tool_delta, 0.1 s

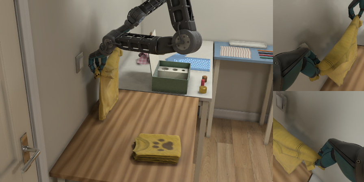R -98 657 1930, -4 100 -5, -100 -4 0, 0, tips 14 40 125, 22 49 125, 5 50 126, -12 47 122. L -170 656 1570, 1 100 8, 79 4 -61, 0, tips 10 -47 121, 23 -54 124, 4 -62 126, -12 -53 122. Base. Camera 965, 1 44 90, 100 -2 0

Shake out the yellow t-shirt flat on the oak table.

R505471522503495509500t507540477i496476487m500486492r500501500 L511527523497498503500t510472484i497518491m501514494r500500500
